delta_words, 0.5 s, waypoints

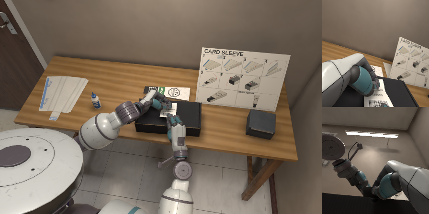R 11 973 645, -29 24 93, 27 -91 32, 0, tips 21 53 153, 25 69 154, 9 56 79. L 9 986 734, 79 61 6, 7 0 -100, 0, tips 25 -49 150, 26 -62 153, 9 -55 81. Base. Camera 1082, -2 81 59, 100 3 0

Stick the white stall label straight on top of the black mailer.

R right 1 up 1 away 1 tipaway 0t500499500i500501500m500500500 L right 1 down 10 away 2 ccw 1 tipleft 1 open 1t496503502i500497502m500500512 B500500500
